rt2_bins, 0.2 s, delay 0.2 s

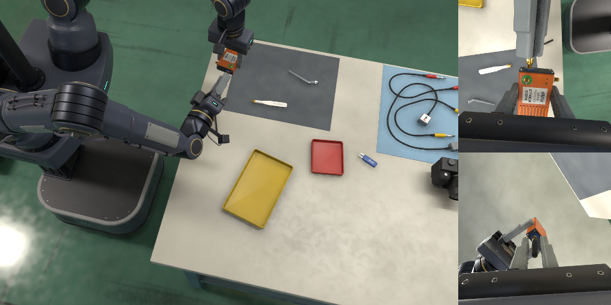R 556 74 177, 20 98 0, -49 11 -86, 18. L 558 142 182, 0 0 -100, -98 20 0, 49. Camera 714 -572 1133, -9 41 -91, 97 24 1

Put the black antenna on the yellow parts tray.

0 128 128 128 128 128 128 249 128 128 128 128 128 128 164
